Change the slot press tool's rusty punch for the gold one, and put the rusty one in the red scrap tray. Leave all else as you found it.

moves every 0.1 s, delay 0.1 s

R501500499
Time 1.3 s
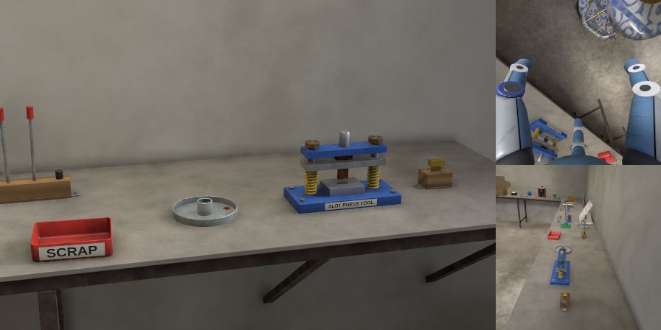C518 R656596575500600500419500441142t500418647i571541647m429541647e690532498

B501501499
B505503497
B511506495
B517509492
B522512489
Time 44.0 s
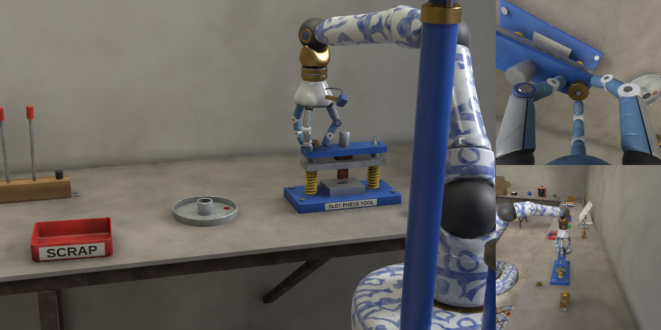C518 R539618672500600500400500492045t500469646i527515647m473516646e596548614

R500499499500556500500
R500499500501556500500e494496494
R500500500501556500500
R500500500500556500500
R500500499500555500500
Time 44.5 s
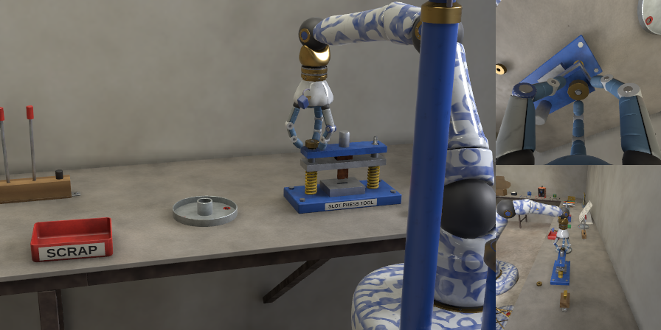C518 R539618672500600500444500583045t500469646i527515647m473516646e592546610

R500500500500556500500
R500499500500556500500
R500499500500557500500
R500500500501556500500
R500500500501556500500
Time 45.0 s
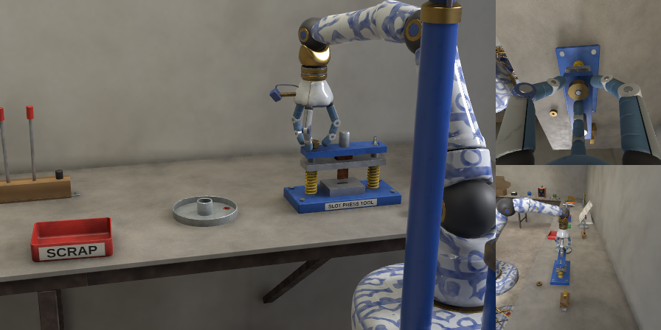C518 R539618672500600499542500591045t500469646i527515647m473516646e587545607

R500500500500557500500
R500499500500556500500e497500497
R500499500501556500500t500502500i497499500m502499500
R501500500501556500500t500504500i496499500m503498500
R500500500500554500500m503498500
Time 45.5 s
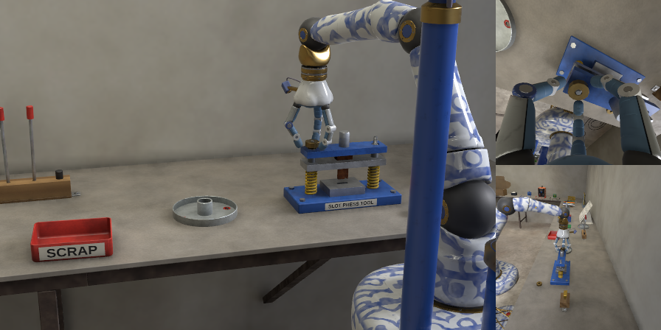C518 R539618672500600500600500509044t500470646i526515647m473516646e584544605

R500500500500544500500t500505498i492496497m506496498
R500500500500530500500t500502500i498498500m501499500
R500500500500516500500t500504500i496497500m503498500
R500500500t500502501m502499501
Rt500504501
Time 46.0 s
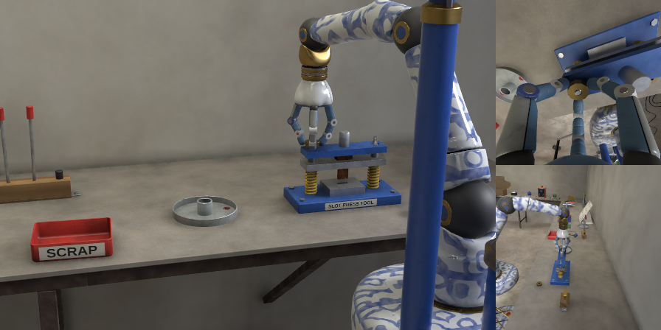C518 R539618672500600500582500443033t500475646i520512646m478513646e581544604

Ri501500500m503498500
Rt500505498i493496497m506497498
Rt500513493i482490490m517491491
R500500500500498500500t500514493i480489490m517490491
R500499500500490500500t500512494i483490491m515491492
R500499500500478500500t500511495i484490492m514492493
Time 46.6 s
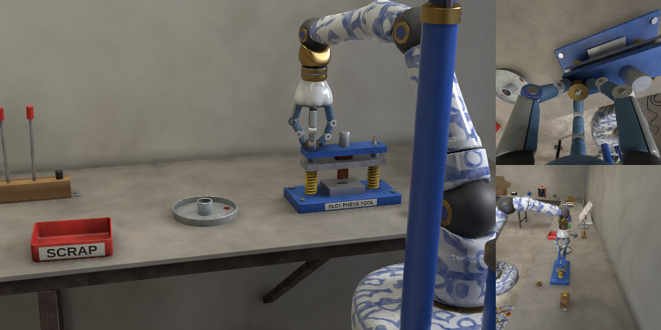C518 R539618672500600500583500444027t500479646i518511646m481511646e581544604

R500499500500462500500t500510495i485490492m514493493
R500499500500450500500i486491493
R500499500500445500500t500511495i485490492m515493493
R500499500500444500500t500513495i484489491m517492492
R500499500500444500500t500514494i482488490m519491491e510501505
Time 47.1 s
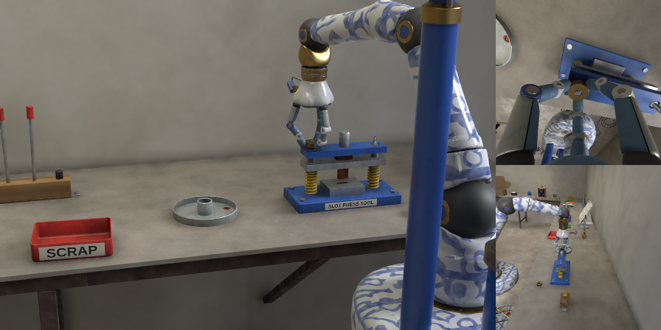C518 R539618672500600500599500512027t500479646i518511646m480511646e583544605

R500499500500444500500t500515493i481488489m519491490
R500499500499443500500
R500499500499444500500
R501499500500444501500
R501499500500443500500
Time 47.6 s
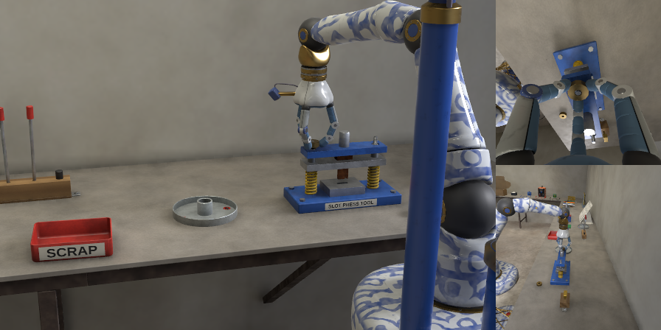C518 R539618672500600500540500592026t500479646i517511646m481511646e587545608

R500499500500443500500
R500499500500444500500
R500499500500444500500e510504508
R500499500500444499500i482487489
R501499500499444500500
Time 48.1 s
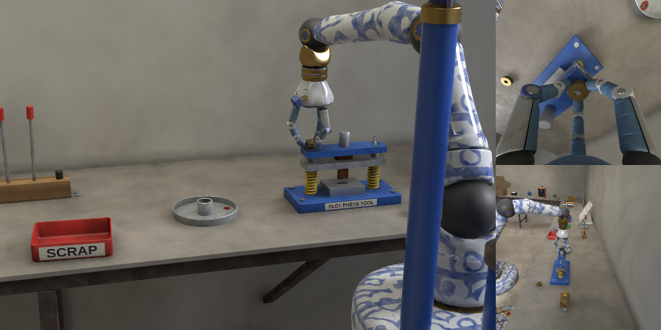C518 R539618672500600500440500580026t500479646i518511646m481511646e592546610

R500499500499444500500
R500499500500444500500
R500499500500443500500
R500499500500444500500e511506510
R500499500500444500500
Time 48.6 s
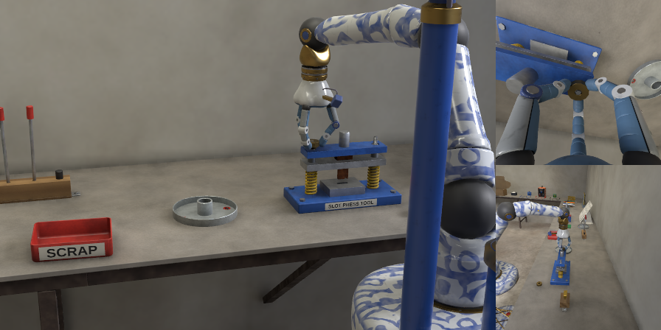C518 R539618672500600500401500489026t500479646i518510646m481511645e596548614

R500499500500443500500
R500499500500443500500
R500499500500443500500
R500499500500446500500e510510511
R500499500500457500500
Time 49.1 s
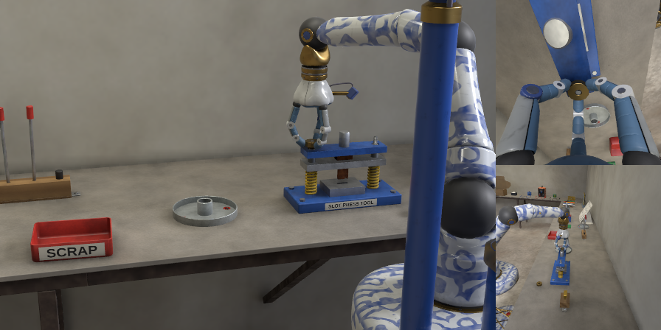C518 R539618672500600500460500408026t500479646i518510646m481511645e601552619

R500499500500470500500t500511495i486490493m514493493
R500499500500484500500t500504499i495497498m505498498
Rt500499500i501500500m499500500
Rt500499500i501500500m499500500
R500500500500502500500t500498500i501500500m499501500
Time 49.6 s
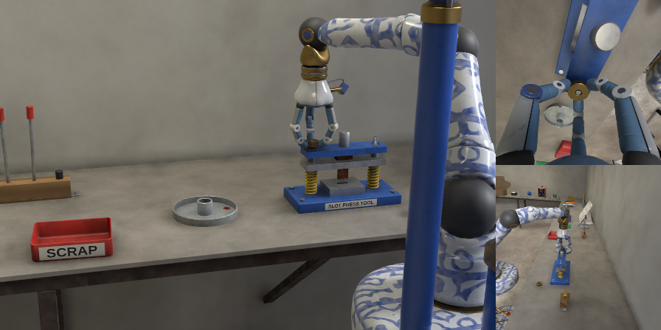C518 R539617672500600500507500400029t500478646i519511646m480512646e603555622

R500500500500510500500t500498500i502501500m499501500
R500500500500522500500t500494500i506503500m495503500
R500500500500537500500i506503500m495503500
R500500499501550500500t500495500
R500499500501555500500e492492490
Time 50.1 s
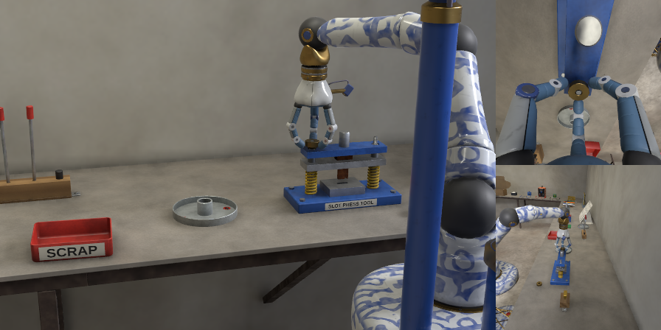C518 R539617672500600500475500403040t500472646i524514646m476514646e602553620

R500499500500556500500
R501500501500557500500
R500500499500556500500
R500499499500556500500
R500499500500556500500
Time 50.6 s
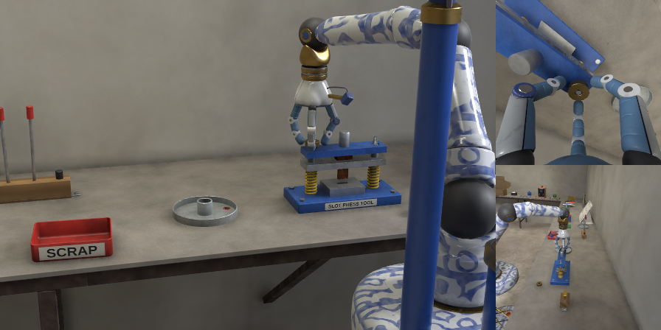C518 R539618672500600500404500472044t500470646i526515647m474515646e597549615

R500499500500556500500
R500500500500556500500
R500500500500556500500e495497495
R500500500500556500500
R501499500500556500500
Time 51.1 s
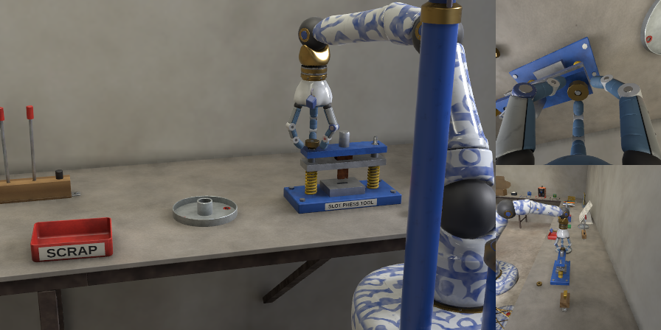C518 R538617672500600500427500569044t500470646i526515647m474515646e592546611

R500499500501556500500
R500500500501556500500
R500500500500556500500
R500500500500556500500
R500500500500557500500
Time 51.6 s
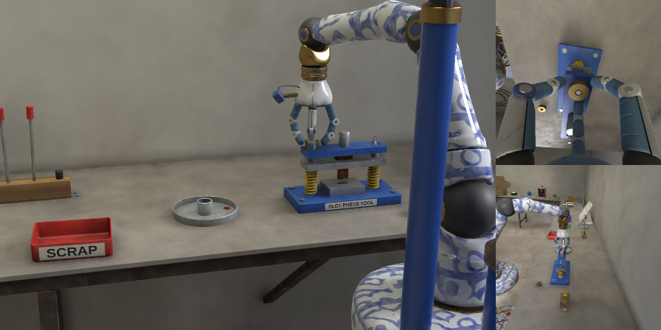C518 R539617672500600500523500597044t500470646i526515647m474515646e588545608

R500500500500556500500
R500499500501556500500
R500499500501556500500e497499496
R500499499500556500500t500502500i498499500m501499500
R501500500500556500500t500504500i497498500m503498500
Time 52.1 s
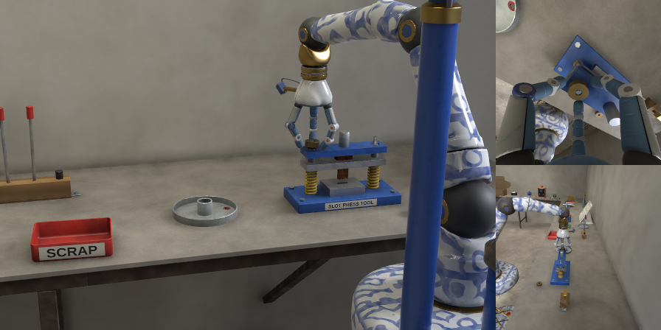C518 R538617672500600500596500529044t500470646i526515647m474515646e584544605

R500500500500554500500
R500500500500544500500i497498499
R500500500500530500500t500506498i491495497m508495498
R500500500501516500500t500504500i496498500m503498500
Rm503498501
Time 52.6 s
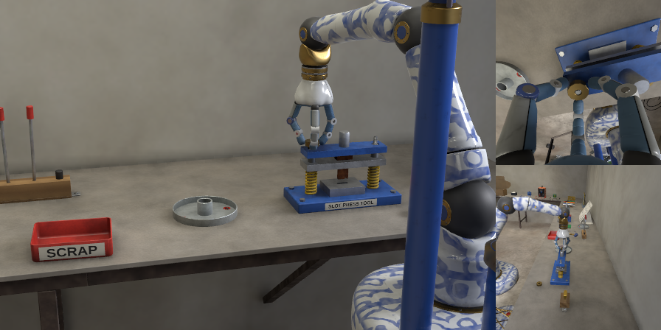C518 R539617672500600500585500447034t500475646i521512646m478513646e582544604

Rt500498501i500501501m500500501
Rt500505498i492496497m508495497
Rt500511495i485491492m515491492
Rt500514493i482489489m519489489
R500499500500498500500t500513494i483490490m517490490
R500499500500489500500
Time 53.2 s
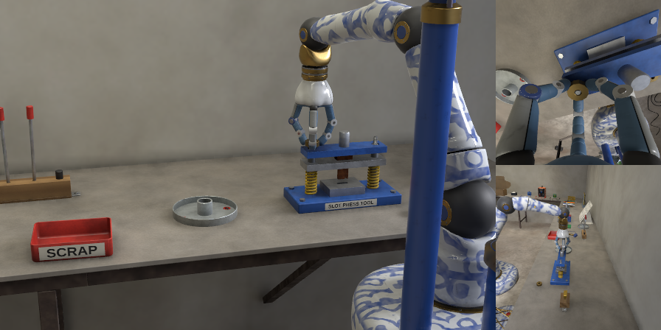C518 R539618672500600500582500443027t500478645i518511645m481511645e581544603

R500499500500478500500i484490491
R500499500500463500500
R500499500500451500500
R500499500500445500500
R500499500500444500500
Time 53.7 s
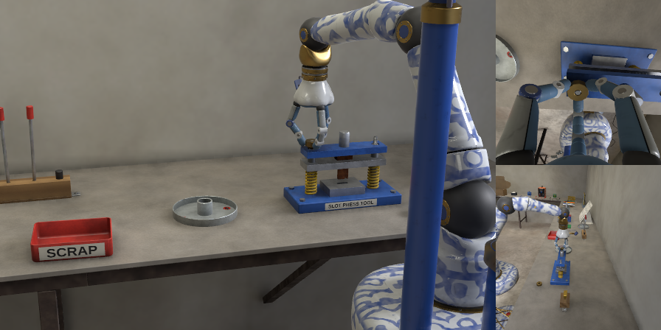C518 R539618672500600500600500491026t500478645i518511645m481511645e583544604

R500499499500443500500e509502507
R500499499500443500500
R500499500500444500500
R500499499500444499500
R500499499500444500500
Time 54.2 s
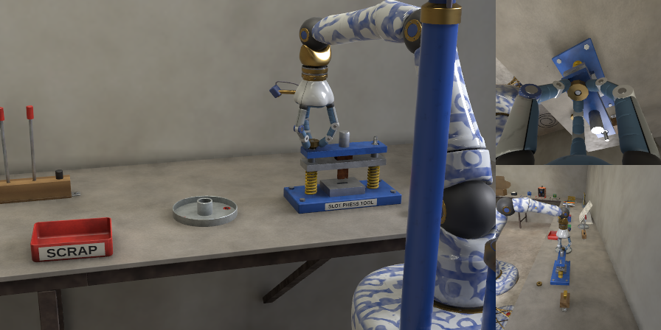C518 R539618672500600500558500582026t500479645i518511645m481511645e587544607

R500499499499443500500
R500499499500443500500
R501499500500443500500
R501499500500444500500e510503508
R501499500500444499500
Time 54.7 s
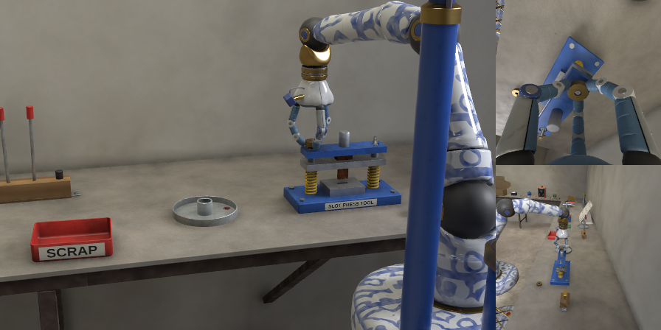C518 R538618672499600500458500591026t500479645i518511645m481511645e590545609

R501499500500444499500i485488491m517491491
R501499500500443500500
R501499500500444500500
R501499500500444500500e510506509
R500499500500443500500
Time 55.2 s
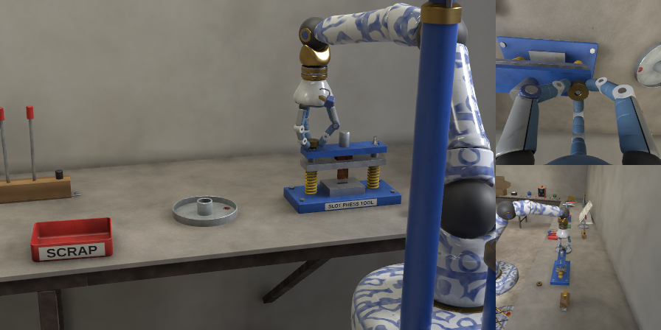C518 R538617672500600500400500510026t500479645i518511645m482511645e595547613

R501499500500443500500
R501499500500444500500
R500499500500444500500
R500499500500444500500e510510512
R500499500500446500500
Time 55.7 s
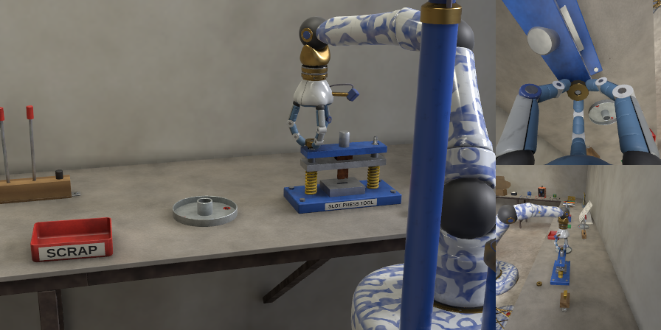C518 R539617672500600500442500419026t500479645i518511645m482511645e600551618

R500499501500456500500
R500499500500469500500t500509496i488492494m512493494
R500499500500484500500t500503499i496497498m504497498
Rt500499500i501500500m499500500
Rt500499500i501500500m499501500
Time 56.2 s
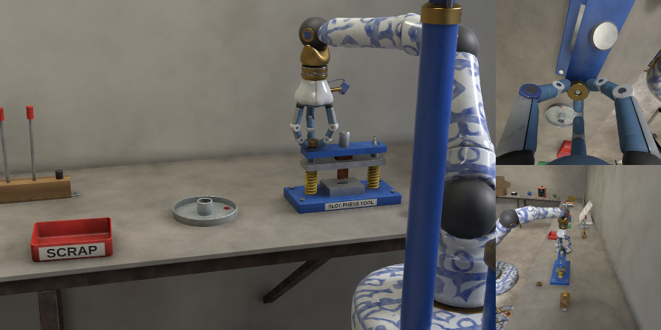C518 R539617672500600500506500400027t500478645i518511645m481511645e603554622

R500500500500502500500t500498500i501500500m499501500
R500500500500511500500t500498500i502501500m499501500
R500500500500522500500t500496500i503502500m497502500
R500499500500537500500t500498500
R500500500500549500500t500498500i503501500m497501500
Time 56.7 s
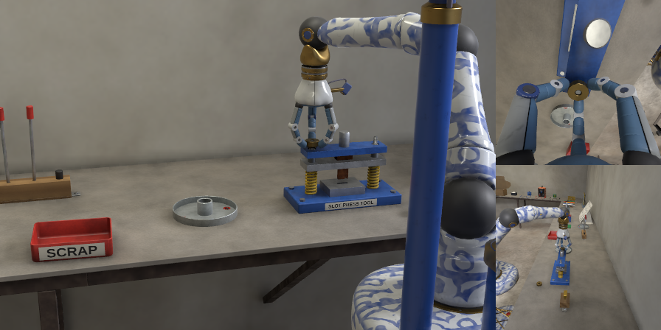C518 R539617672500600500491500400034t500475645i521513646m479513646e602554621

R500500500500555500500t500498500i503501500m497501500e493492492
R500500500500556500500t500497501i503501501m497501501
R501499500500557500500t500497501
R500499500500557500500i502501501
R500499500500556500500
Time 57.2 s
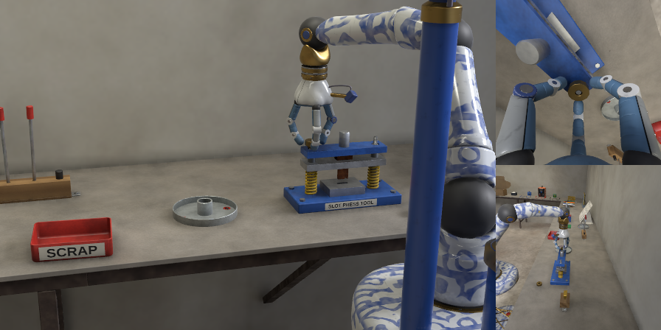C518 R539617672500600500412500452042t500471646i525515646m474515646e598549616

R500500500500556500500
R500500500500557500500
R500499500500556500500e494497494
R500499500500556500500
R500500500500556500500
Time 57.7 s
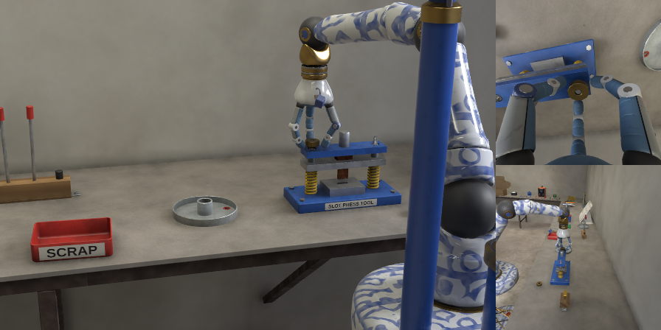C518 R539617672500600500415500552044t500470646i526515647m474515647e593546612

R500500500501556500500
R501500500500556500500
R500499500500556500500
R500499500500556500500
R500500499500556500500
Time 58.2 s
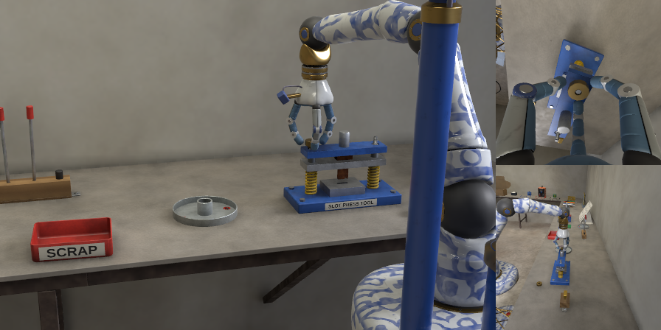C518 R539617672500600500503500600044t500470646i526515647m474515647e588545608

R501500500500556500500
R500500500500556500500e496499497
R500499500500556500500
R500500500500556500500
R499500500501556500500t500502500i497498500m502499500
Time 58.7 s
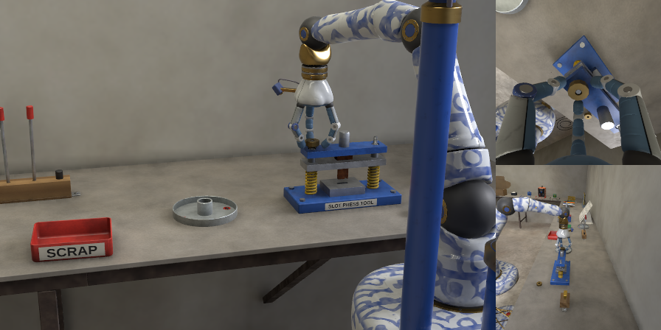C518 R539617672500600499588500548044t500470646i526515647m474515647e585544606

R500500500501557500500i496498499m503498499
R501499500500554500500t500507497i490494496m510494496
R500500499500543500500t500501500i498499500m501499500
R500500500500531500500t500505499i494496498m506497498
R500500500500516500500t500508498i490494496m510495496
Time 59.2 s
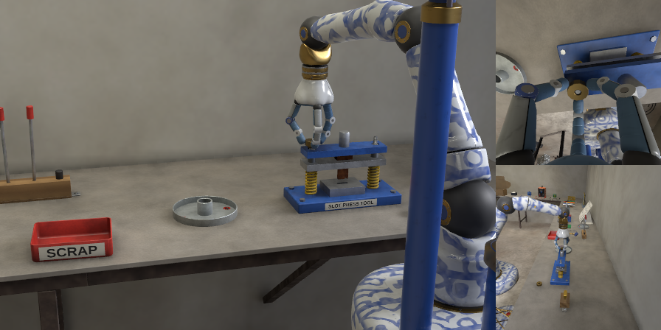C518 R539617672500600500589500455031t500475645i520511645m480512645e582543603

Rt500514495i482490491m517491492
Rt500509496i486493493m513492494
Rt500505498i489495495m509494496
R499499500500500500500
hold
R499499500500498500500t500507497i487494494m511493495
R500499500500489500500t500509496i485493492m513492493
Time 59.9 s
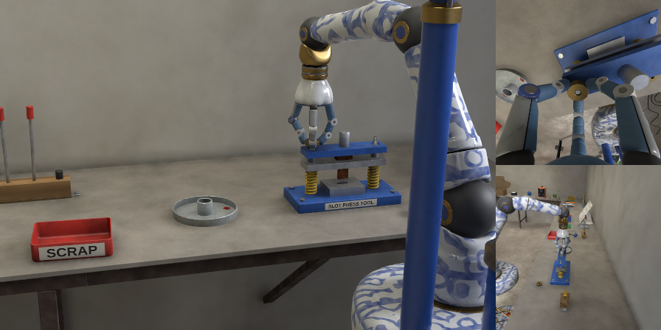C518 R539617672500600500582500443027t500478645i519510645m481511645e581543603

R500499500500478500500t500510495i483492491m515491492
R499499499500463500500i484491492
R499499499500451500500t500510496
R499499499500445500500e509501505
R500499499500443500500
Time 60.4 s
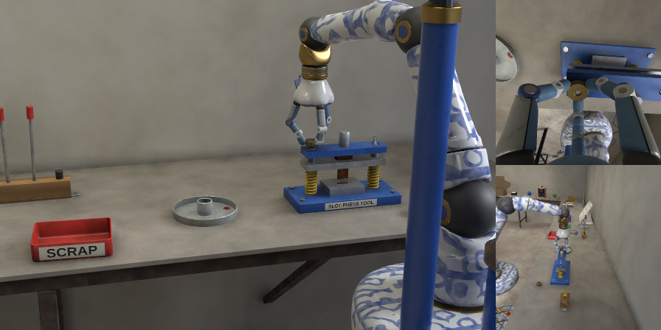C518 R539617672500600500600500490027t500478644i519510645m481511644e582544604

R500499499500443500500
R500499499500443500500
R500499499499443500500
R500499499499443500500
R501499499500444500500
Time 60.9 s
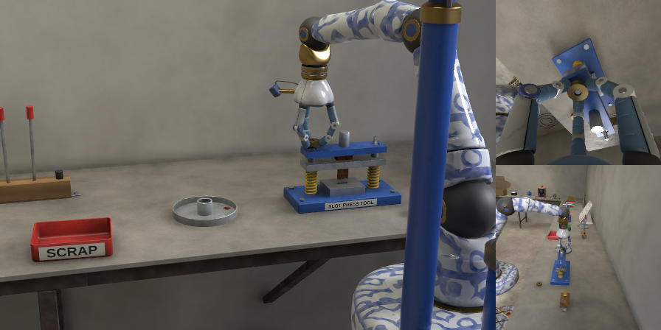C518 R538617672500600500558500582027t500478645i519510645m481511644e586544607

R501499499500444500500
R501499499500444500500m516493492e510503507
R501499499500444500500
R501499500500444500500
R501499500500444499500
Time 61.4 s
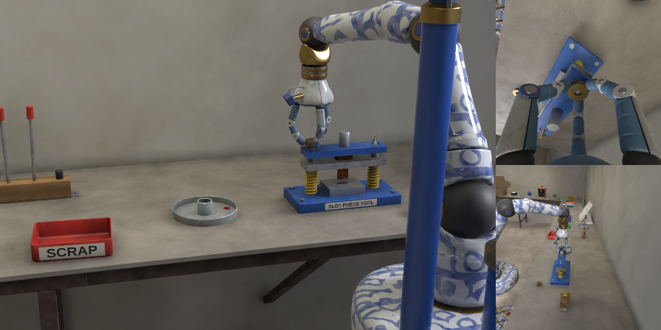C518 R538617672500600500458500591027t500478645i519510645m481511644e591545609

R501499500500443499500
R501499500500443500500
R501500500499444500500e511506510
R501500500500444500500
R500500501500443500500
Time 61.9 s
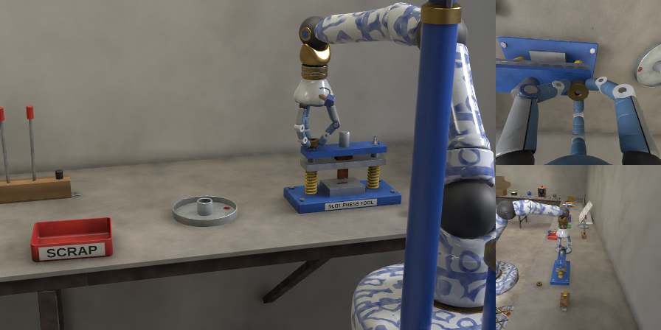C518 R539617672500600500401500510027t500478645i519510645m482511644e595547613

R500499500500444500500
R500499501500444500500
R500499500500443500500
R500498500500444500500t500509496i483493491m515491492e510509512
R500498500500447500500
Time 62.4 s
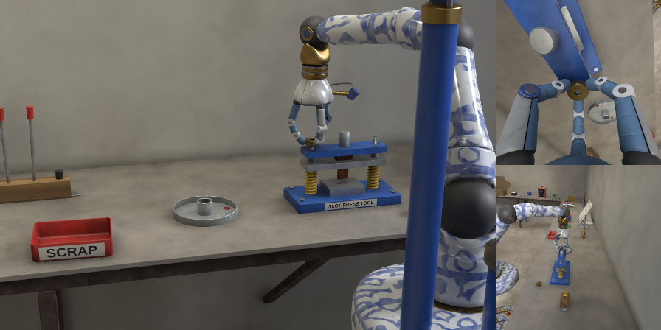C518 R539617672500600500442500419027t500478645i519510645m482511644e600551618

R500498500500456500500
R500499500500470500500
R500499500500484500500
hold
hold
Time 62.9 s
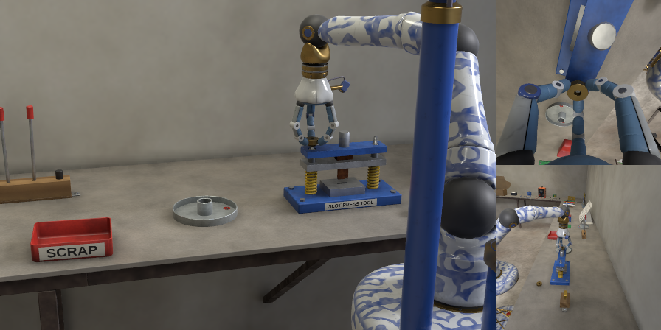C518 R539616672500600500506500400027t500478645i518510645m481511644e603554622

hold
R500494500
R500487500
R499478499500502500500
R499473497500506500500t500507497i487494494m513495494
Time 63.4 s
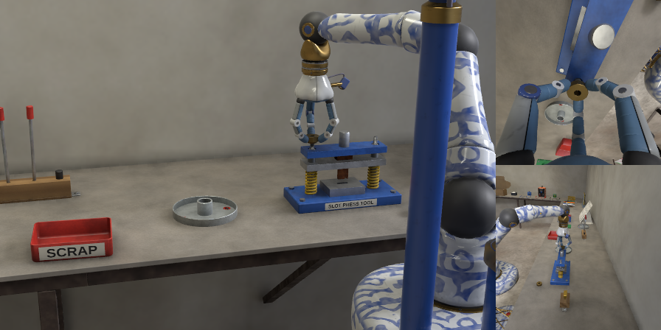C518 R539613672500600500507500400027t500478645i518510645m481511644e603553621

R498476487500516500500t500505498i491496496m511497496
R496485477500526500500t500507497i488494494m513495494
R494497467500536500500t500508496i486493493m514494493e500482475
R493509463500543500500t500510496i484492492m516492492
R494518464500547500500
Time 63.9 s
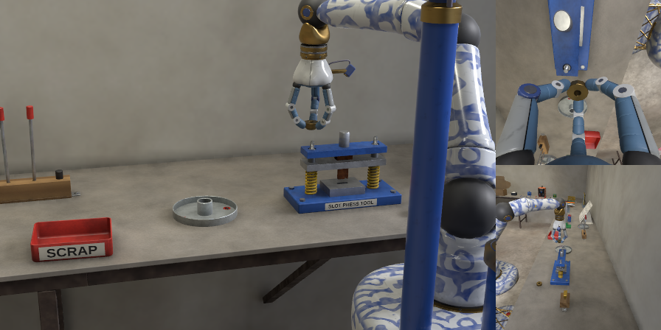C518 R537605663500600500470500405027t500478645i519510645m481511645e601547612

R494523468499550500500
R495526473499550500500
R496529477500550500500
R497531480500550501500
R497533483500550501500
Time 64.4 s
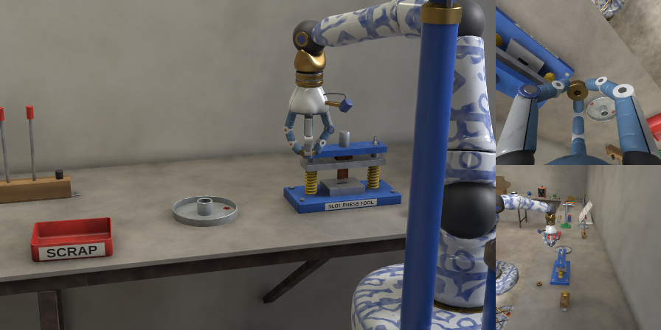C518 R534618647501600500407501464027t500478645i519510645m482511644e597539598

R498535486500549500500
R498537488500549500500
R499539491500549501500
R499540494500546501500
R499537496500539500500
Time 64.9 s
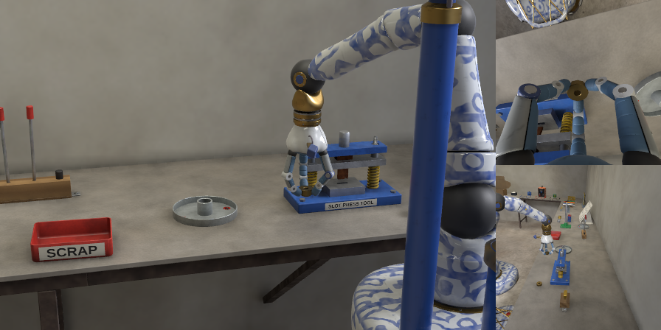C518 R533637639500600500415500553027t500478645i519510645m482511644e592539596

R499531497500529500500
R500522499500516500500
R501514500500507501500t500507497i487495494m512494494e499504509
R500506500t500502499i496498498m504498498e502502505
Rt500499500i501500500m499500500
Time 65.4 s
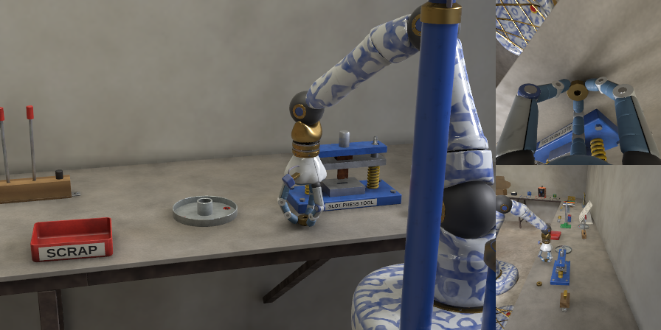C518 R533653638500600500447500585027t500478645i519510645m482511644e588542602

R500501500t500499500i501501500m499501500
Rt500498500i501501500m499501500
Rt500498500i502501500m498501500
Rt500498500i502501500
hold
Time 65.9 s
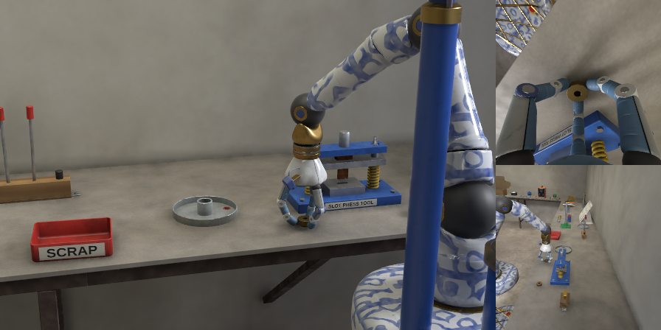C518 R533653638500600500447500585033t500475645i521511645m479512645e588542603

Rt500498501i503502501m498501501
R500498500t500497501i503502501m497502501
R500493500t500497501i503503501
R500486500t500497501m497502501
R501473501500497499500m498501501
R503462504500494499500t500501501i499499501m501499501
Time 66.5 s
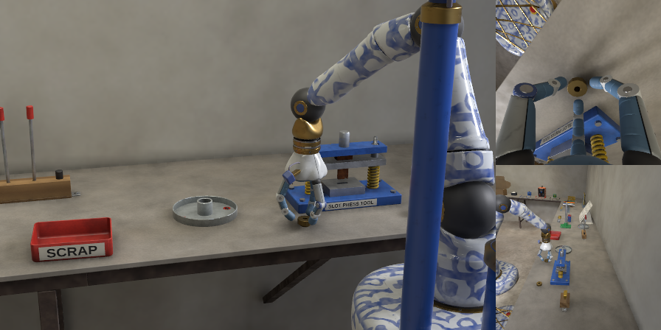C518 R533649638500600500447500585042t500471646i525515646m475515646e589541601

R507454511500490500500t500502499i497498499m503498499
R512450519500485500500t500508498i490494497m510494497
R518451526500481500500t500502499i497499499m502499499
R522454532499479500500t500506498i493496497m507496497
R525459537499479499500t500497501i504503502m496502502
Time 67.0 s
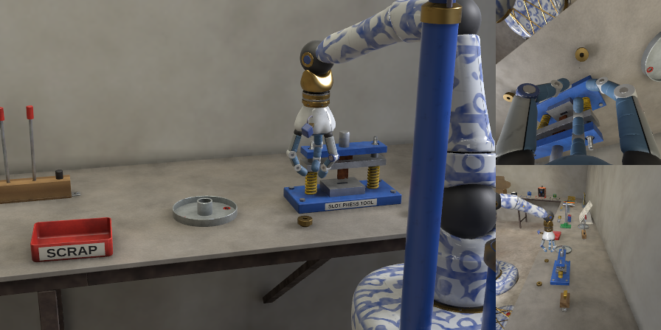C518 R539624647499600500427499568030t500475645i519511645m480511645e594537592

R526464539500479499500
R528468542500479499500
R529473543500481500500
R527482540500484500500i501500500
R523492534501488499500e510512524
